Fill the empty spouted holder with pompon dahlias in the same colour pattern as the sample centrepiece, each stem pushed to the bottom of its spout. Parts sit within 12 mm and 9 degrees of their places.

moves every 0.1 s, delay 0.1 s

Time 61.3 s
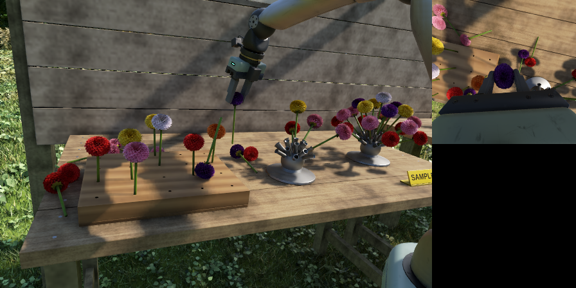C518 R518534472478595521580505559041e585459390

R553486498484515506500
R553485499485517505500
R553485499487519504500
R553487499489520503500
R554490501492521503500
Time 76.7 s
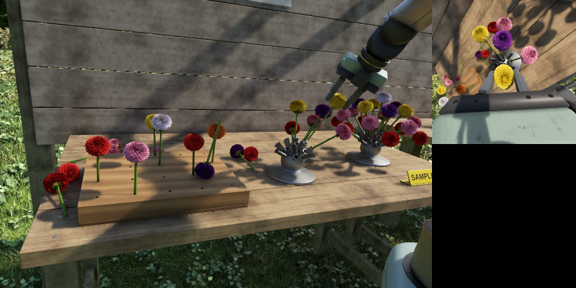C518 R584527451475584548590539478041e599446338

R499503502
R499502501499499500500
R498505501
R497508503
R496511504
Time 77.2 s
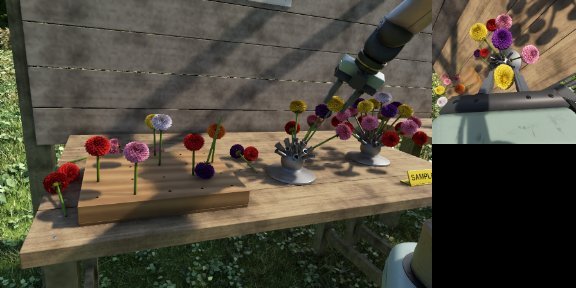C518 R583530451475585546590538478041e600446340

R496513504
R495514505
R494515504
R495511503
R498506502
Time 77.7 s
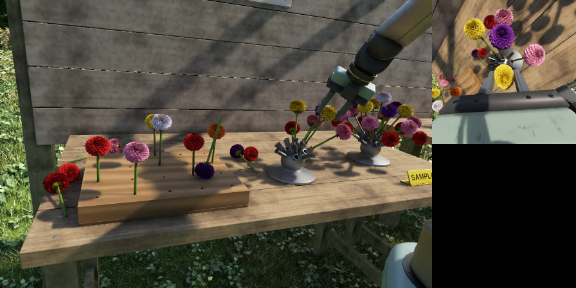C518 R580537454475585545590538478041e601446346

hold
hold
hold
R500500500500500500522
hold
hold
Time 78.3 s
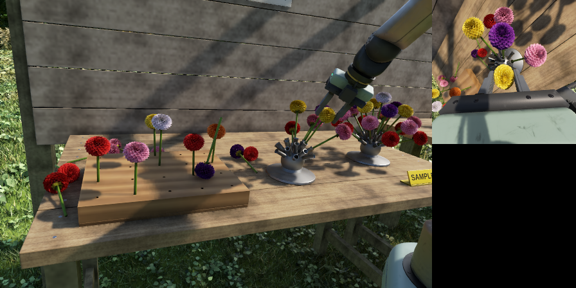C518 R580538454475585546590538478042e601446347

hold
hold
hold
hold
R500498499
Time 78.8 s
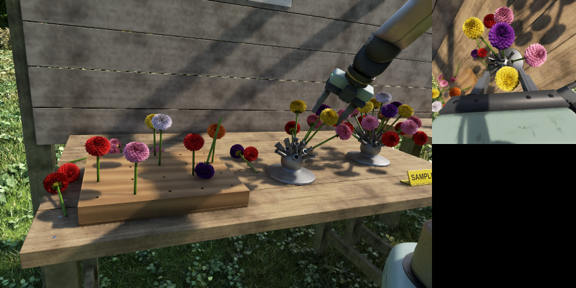C518 R580538454475585546590538478063e601446347

R502494497
R504487493
R504481489500499500500
R504476486500497501500
R495474483499492503500
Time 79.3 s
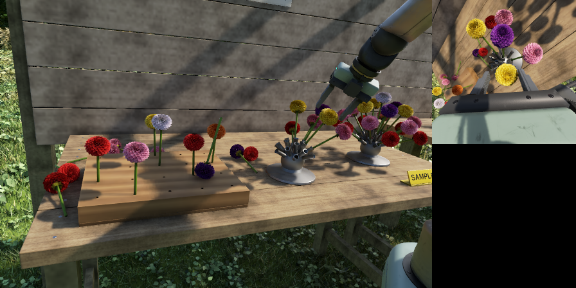C518 R581534452475585546590538478063e600446342

R479475479499484505500
R464479479500478506500e498501489
R453483480501475507500
R447489483502475507500
R444493485504476506500
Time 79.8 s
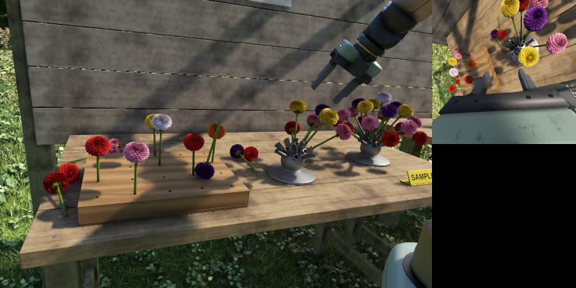C518 R568520440454582534588546507063e600446334

R442496487505476506500
R442498489506477505500
R442501490508478504500
R442503490509479504500
R442504490509479504500
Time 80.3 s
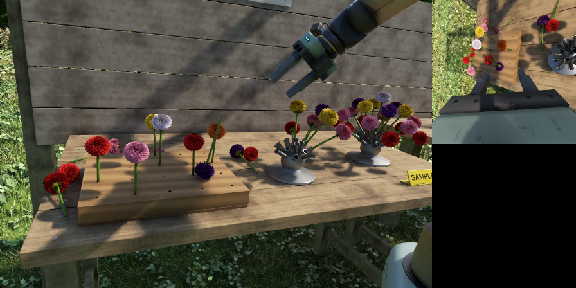C518 R536518432435574517571551549063e601446341

R443506491509479503500
R443507491510480501500
R443509491511481501500
R443510490511480500500
R445511490511480499500
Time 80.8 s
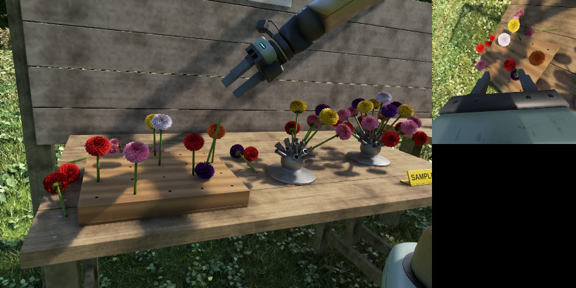C518 R504521426428569502542541581063e596447357

R445512489511481499500
R446513488512481498500
R446514488512481497500e474516533
R447514487512481497500
R448515486512481496500
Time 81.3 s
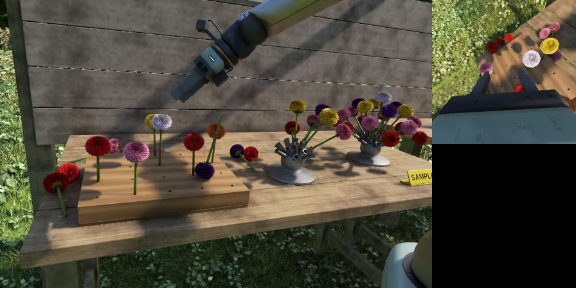C518 R474528419432573491509521597063e583453376

R449517484512481495500
R454519485511483495500
R461519486510485494500
R472516489508488495500
R483513493505492497500
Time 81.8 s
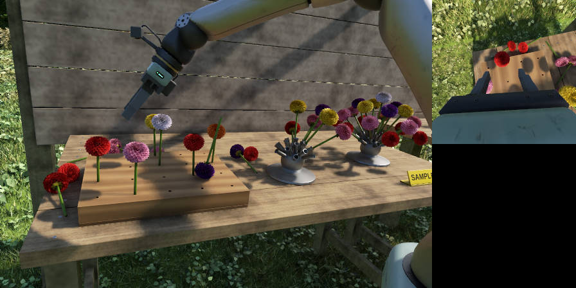C518 R448538410444581485475500597063e561466385

R492508497503496499500
hold
R500500500500500500500
hold
hold
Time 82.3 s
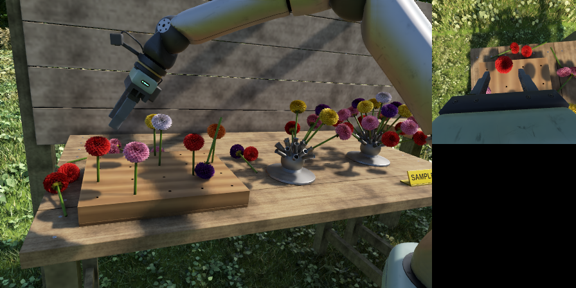C518 R443542408447584485467496594063e555470385

R497506499
R493513498500500500496
R488520497
R486523497
R486523497499500500496
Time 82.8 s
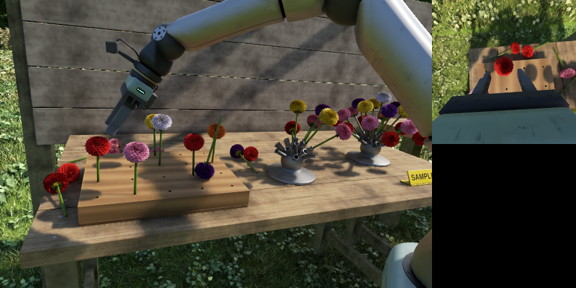C518 R440547407447584485467496594059e552472386

R488520497
R490516497
R493511498
R496506499
hold
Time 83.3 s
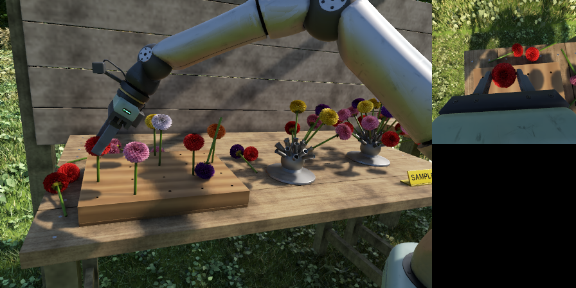C518 R434557406448584484467497594055e546479388

R500500500
R501500500500500500496
R500500500
hold
R500500500500500500496
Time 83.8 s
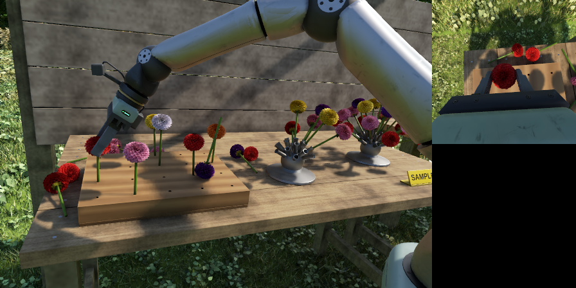C518 R433557406447584485467497594051e546479388

hold
hold
R500500500500500500496
hold
R500500500500500500496
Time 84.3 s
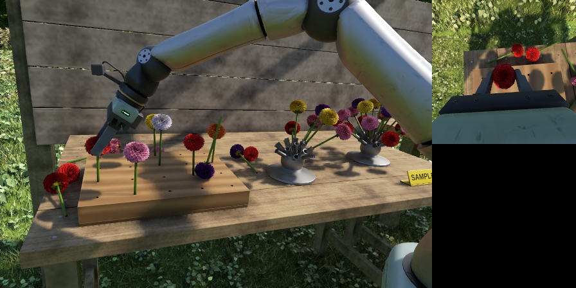C518 R433557406447584485467497594047e546479388

R500499500
R500496500500500500496
R500490500
R501484500500500500496
R501477499
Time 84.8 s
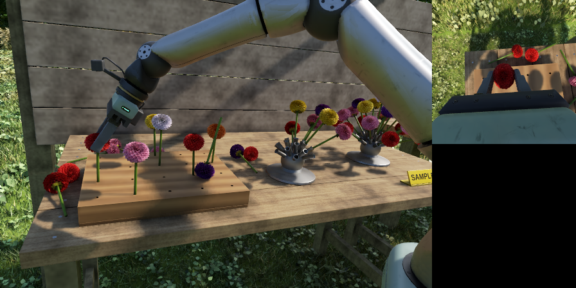C518 R433554406447584485467497595044e546478388

R501474499500500500496
R501479499
R500486500500500500506
R500492500
R500498500500500500506
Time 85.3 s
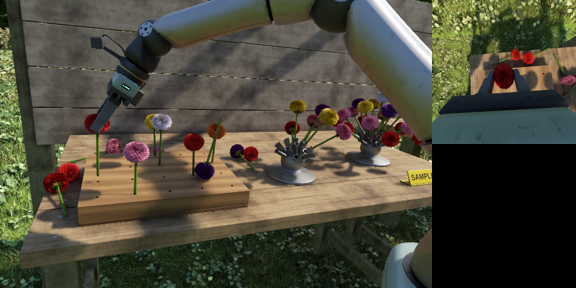C518 R434544405447584485468497595042e548475385

hold
hold
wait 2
R501491501
R502480503
R506465505
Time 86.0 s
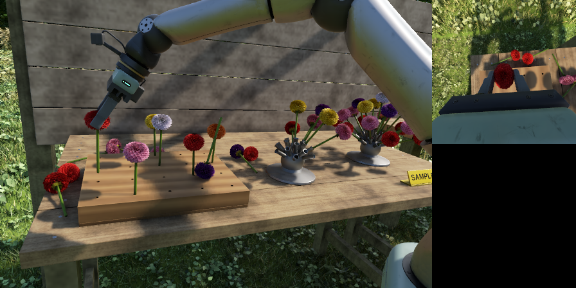C518 R434541406447584485467497595041e548475385

R511454507
R519448509
R526449510498502501500
R534453511496504501500
R541458510496506500500
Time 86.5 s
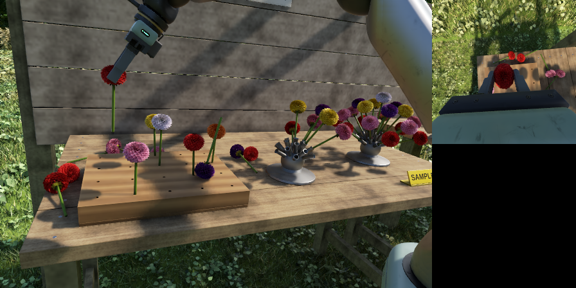C518 R444515410446583484470498595041e556467383

R546465510495508500500
R550471510493509500500
R553477511492510500500
R555481510492510500500
R556484510491511500500
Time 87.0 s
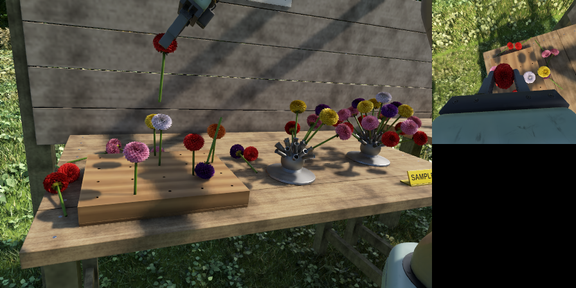C518 R471498417443581484486510599041e577455376

R557488511490512500500
R557490512490513500500
R557491512490513499500
R557493513489514499500
R557494514488515499500
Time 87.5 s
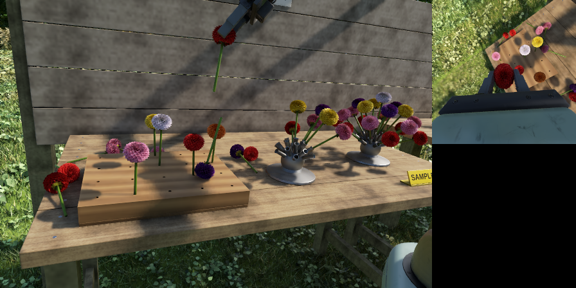C518 R503492424439578484510528595041e593448363

R557495515488516499500
R555496516488516499500
R555496517487516499500
R555497518487517499500
R554498519487517499500
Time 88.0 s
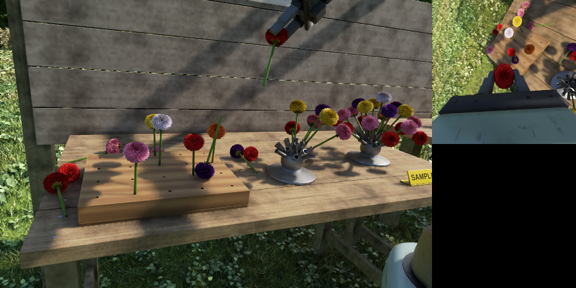C518 R534489433435575485539549578041e599446356

R554499520486518499500
R553501522486518498500
R553502522486518498500
R552505523485519498500
R551507524486519498500
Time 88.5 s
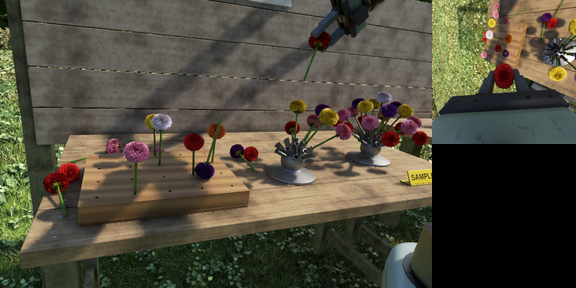C518 R564489445433573489562564545041e603447360

R550509525486519498500
R549511526486519497500
R548514527486519497500
R546518527486519498500
R545522527487519498500
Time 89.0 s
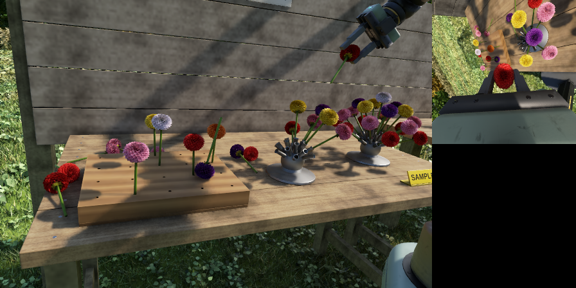C518 R591495460433574493574567500041e607451375

R544525527487519497500
R542529527487519497500
R538534527488519497500
R534540525488519497500
R530544523488519497500
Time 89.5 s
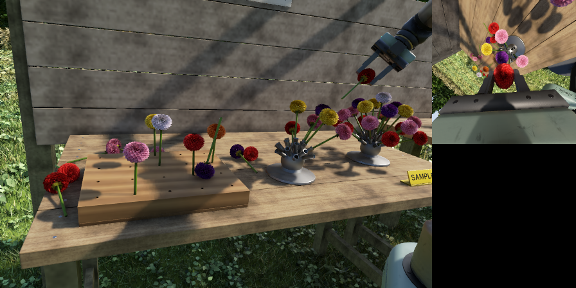C518 R614511476436577498570557458041e614460392

R522550520489518497500
R513553516490516497500
R499555510491515497500
R486554504492513497500
R476544497495509498500
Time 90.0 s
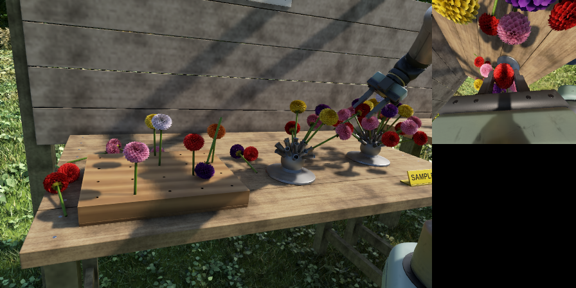C518 R620540484440580502554542427041e616469405

R472533493497506499500
R477519493498504499500
R485511496
R493504498
R498500499500500500500
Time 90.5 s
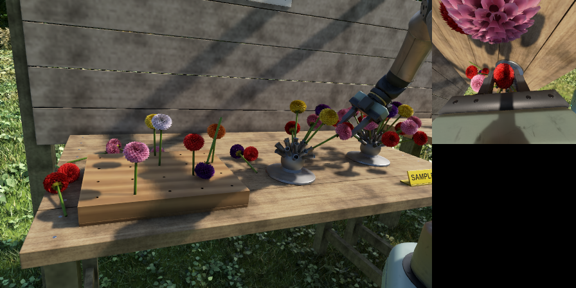C518 R609554481442581503548537421041e610468405

hold
hold
R498501499
R495503498
R493504498
R492505498
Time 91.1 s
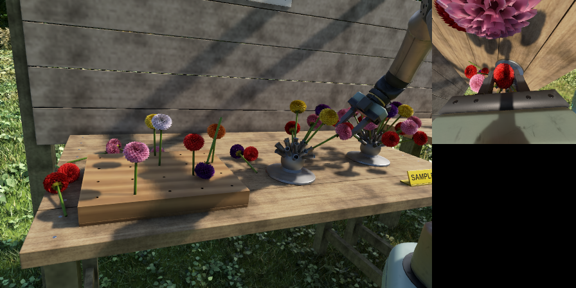C518 R608554481442581503548537421041e609467404

R490506497
R488506496
R486507495
R485508495
R489506497
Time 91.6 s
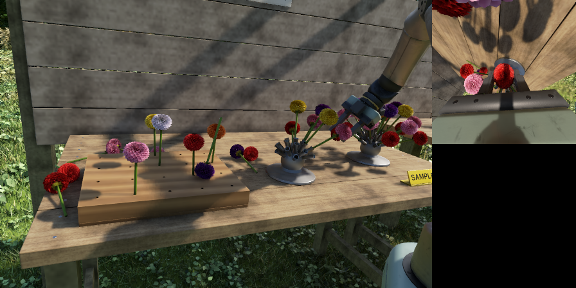C518 R602558479442581503548537421041e607466403

R494503499
hold
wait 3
R499500499
hold
hold
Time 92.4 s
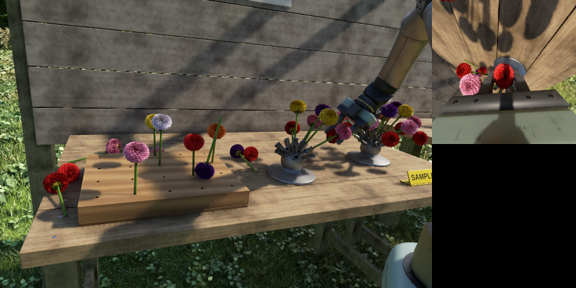C518 R599559478442582503548537421041e606466403

hold
R499501499500500500522
hold
hold
hold
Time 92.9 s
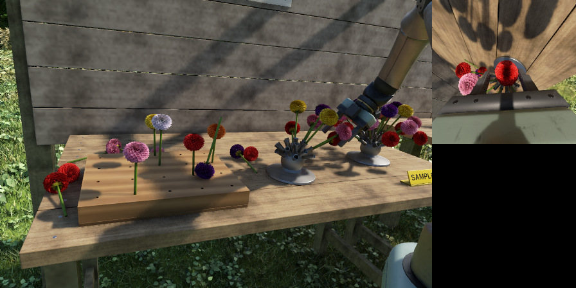C518 R598560478442582504548538421063e606466402

hold
hold
R501499500
R501498500
R504494500
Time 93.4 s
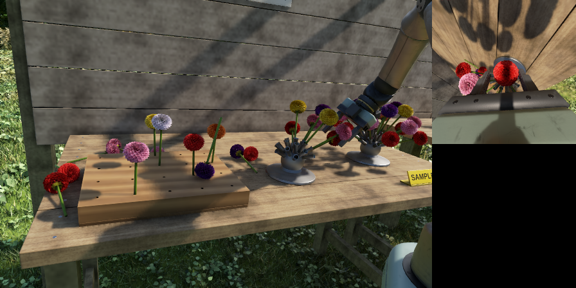C518 R599559478442582504548538421063e606466402

R508488500
R513481499
R517474498
R515466497500500498500
R505460494501501495500
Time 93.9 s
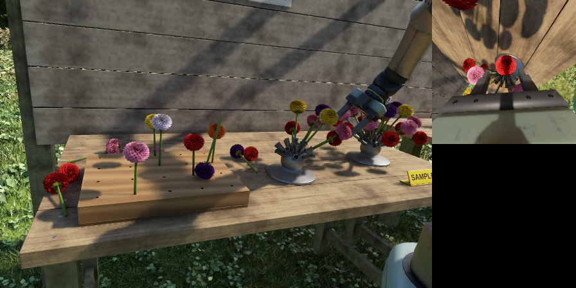C518 R605549477443582504548537421063e607464400

R489458490502502493500
R474459488503502492500
R463462486503502490500
R456467485503502489500
R453472484503502490500
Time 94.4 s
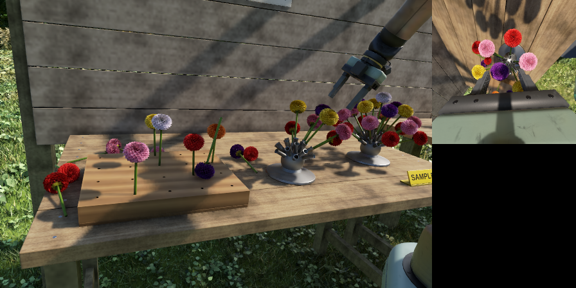C518 R593527471456589510551534421063e601453382

R452476484503502490500
R451480483503501489500
R449483483503501489500
R448487482503501489500
R448490481503500489500
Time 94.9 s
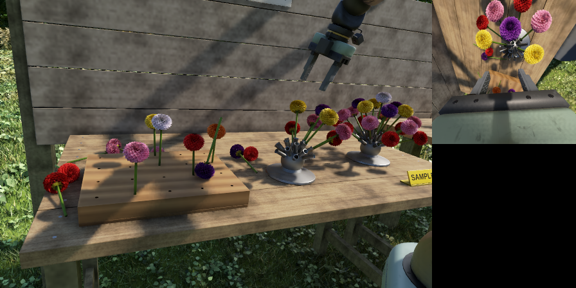C518 R566515461476596517555528421063e597448364

R448494481502499488500
R448496481502499488500
R447500480502499489500
R448504478503499489500
R449507478503499488500
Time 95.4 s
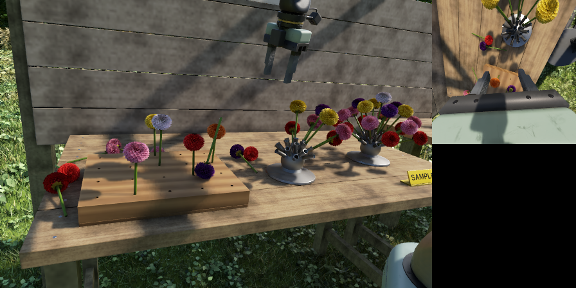C518 R537513449497598522562519424063e590448361

R449509478502498488500
R449513478502497489500
R451517477503497489500
R452520476503497489500e464515510
R453523477503497489500
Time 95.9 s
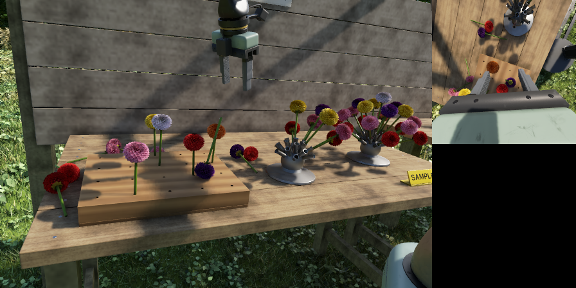C518 R509520436518594528568509427063e573453365

R455526478503497489500
R456528477503496490500
R461529479502496490500
R468529482502496491500
R477525487502496493500
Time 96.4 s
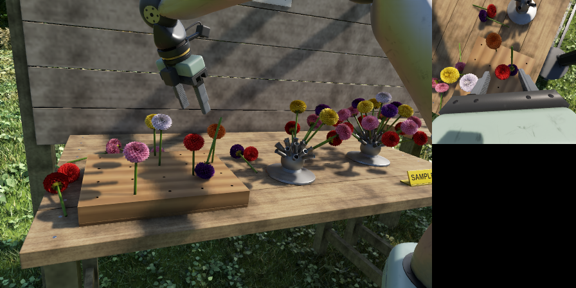C518 R488533424533588534573499432063e550466368

R488517493502497495500
R495510498501499497500
hold
R500500500
hold
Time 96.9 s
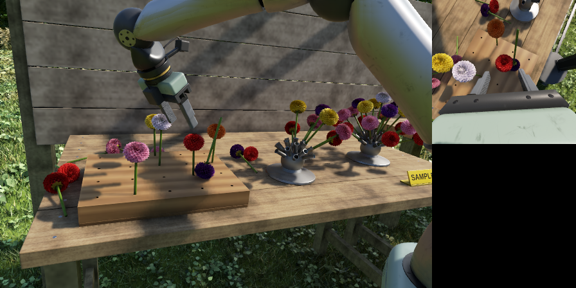C518 R481542420539584538575495434063e541473367

hold
R503506503
R506513506500500500496
R510519509
R512522510500500501496
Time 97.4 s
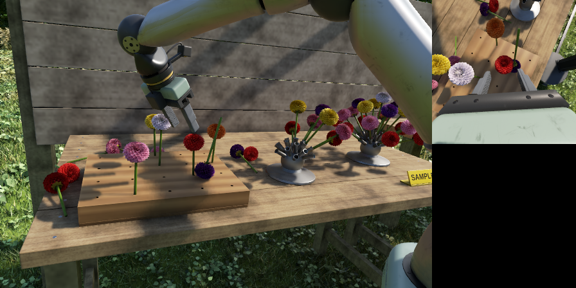C518 R483546422539584538575495434059e541473368

R511522511
R509520510
R507516507
R506512504
R503506502
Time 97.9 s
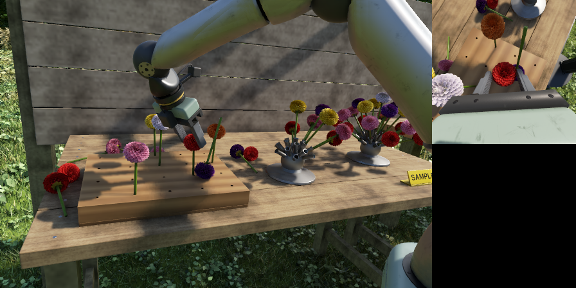C518 R488556427538584538575495434055e542473370

hold
hold
R500500500500500500496
hold
R500500500500500500496
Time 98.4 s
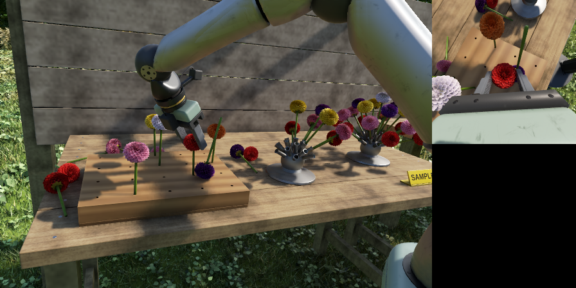C518 R488557427538584538575495434052e542473370

hold
R500500500500500500496
R500498500
R499493501500500500496
R499487501
R500481500501500500496
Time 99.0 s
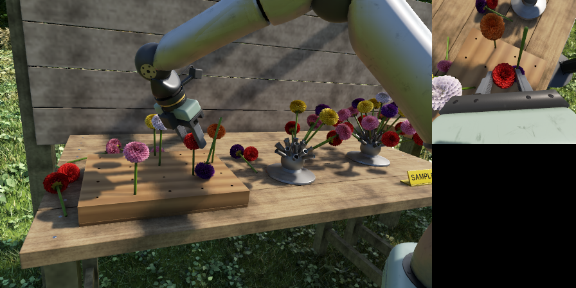C518 R488556427538584538575495434048e542473370

R499475500
R499476501500500500496
R500483501
R500489500500500500496
hold
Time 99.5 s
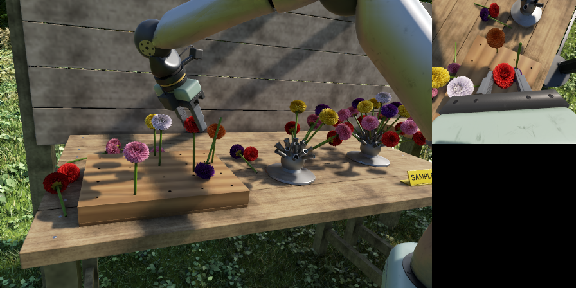C518 R488545428538584538575496434045e544470369

R500499500500500500506
hold
R500500500500500500506
R500496500
R501488498500500500506e505497502
R505475495
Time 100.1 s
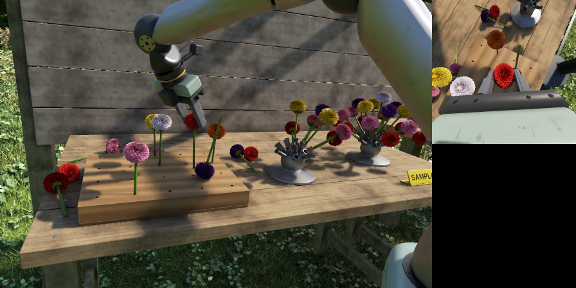C518 R488543428538584538575496435043e545470369

R510461493
R517453491499501501506
R527452491498503503500
R536457491497506505500
R543465491496509509500
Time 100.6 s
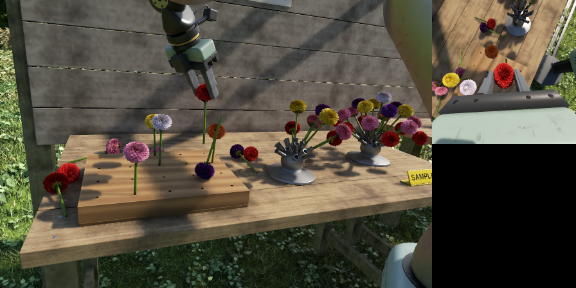C518 R494525424537585537575496434042e556461365

R547474493495512511500
R550481494493515513500
R550490495492517515500
R551496496493518515500
R549502496493520514500
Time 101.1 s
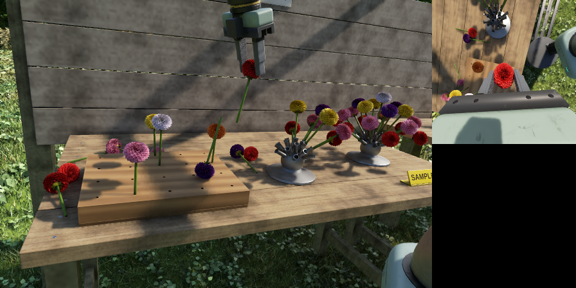C518 R522509421523596519556503417042e583449357

R547507498493521514500
R546510500494521514500
R545513500494522514500
R545516501495522513500
R544519502496522512500
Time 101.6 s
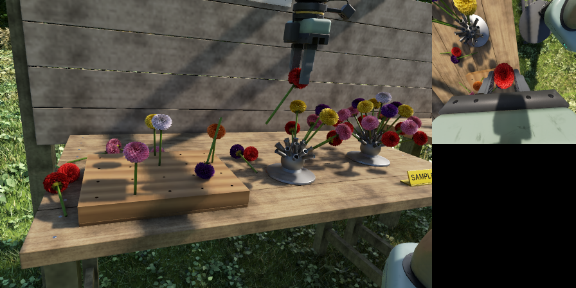C518 R546512420502600503522503403042e603446347

R544521502496522512500
R543523504497523512500
R543525505498523511500
R543526506498522511500
R542528507499522511500
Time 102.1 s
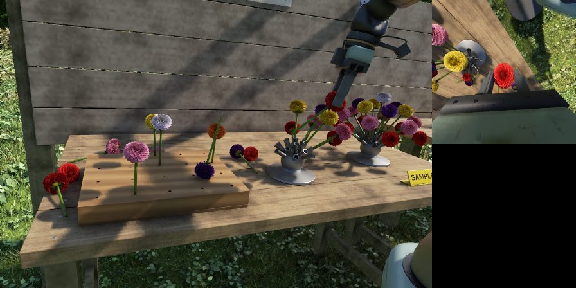C518 R573525422476597500474494404042e613446339

R541530508500522510500
R540532510500522510500
R538534513501521511500
R530533515502519510506
R520530516502517508500
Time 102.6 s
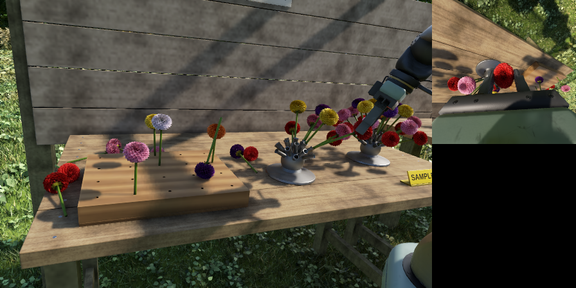C518 R595543428457590513440483422042e612446342

R510524516501513505500
R501515512501508503500
R497507507501504501500
hold
hold
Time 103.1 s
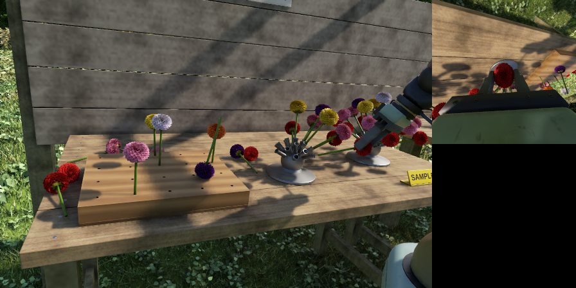C518 R600554435453585524427478436041e605446355

hold
R498501502500500501500
R496503504
R494504505
R493504505
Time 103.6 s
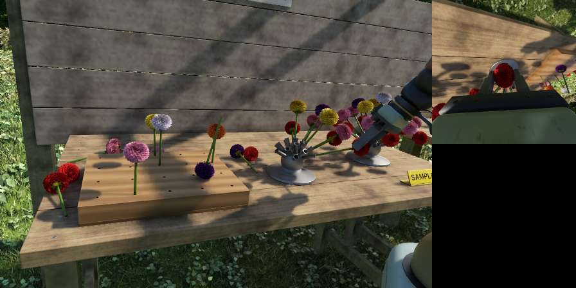C518 R599554436453585524427478436041e604447356

R492506507
R491507509
R489508510
R489508509
R492505507
